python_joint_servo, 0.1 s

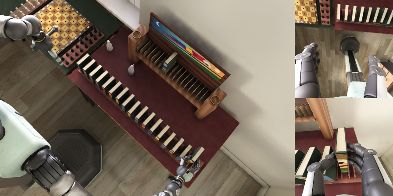R joints -10 58 18 68 -30 11 138, 578 -704 177, 91 -1 -42, -1 -100 1, 20, tips 0 -23 144, 23 14 147, 0 14 146, -23 14 146. L joints 153 34 -123 114 -78 49 -110, 433 188 508, 0 0 -100, 0 -100 0, 126, tips 0 76 145, 23 -74 147, 0 -74 147, -23 -74 147. Torso joints 819. Base. Camera 301 -487 1552, 26 16 -95, 67 -74 6
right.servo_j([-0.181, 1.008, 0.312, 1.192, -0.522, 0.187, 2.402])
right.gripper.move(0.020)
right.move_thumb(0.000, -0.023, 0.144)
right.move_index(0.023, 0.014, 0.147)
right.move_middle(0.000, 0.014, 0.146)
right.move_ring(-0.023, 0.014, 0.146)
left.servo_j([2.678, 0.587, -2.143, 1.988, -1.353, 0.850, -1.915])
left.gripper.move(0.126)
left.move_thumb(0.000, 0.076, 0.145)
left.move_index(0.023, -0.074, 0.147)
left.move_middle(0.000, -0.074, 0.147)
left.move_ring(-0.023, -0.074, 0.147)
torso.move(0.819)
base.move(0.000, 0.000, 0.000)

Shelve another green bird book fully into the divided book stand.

right.servo_j([0.049, 1.013, 0.153, 1.107, -0.531, 0.129, 2.393])
right.gripper.move(0.005)
right.move_thumb(0.000, 0.001, 0.134)
right.move_index(0.023, 0.001, 0.141)
right.move_middle(0.000, 0.002, 0.142)
right.move_ring(-0.023, 0.000, 0.141)
left.servo_j([2.678, 0.585, -2.144, 1.986, -1.353, 0.851, -1.916])
